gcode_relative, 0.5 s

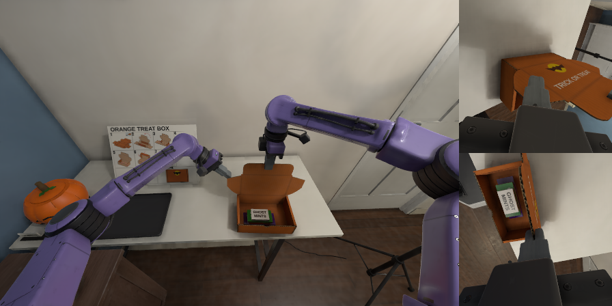R 534 -162 246, -1 0 -100, 100 -7 -1, 2. L 571 -16 165, -5 -70 -71, -5 -71 71, 0. Base. Camera 134 -4 647, 76 -3 -64, -4 -100 0

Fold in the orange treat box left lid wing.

T1 G91 G1 X0.0 Y0.0 Z0.0 A0.0 B0.0 C0.0 S0.1
T2 G91 G1 X-45.9 Y-2.4 Z0.7 A-0.8 B-5.2 C5.4 S0.0
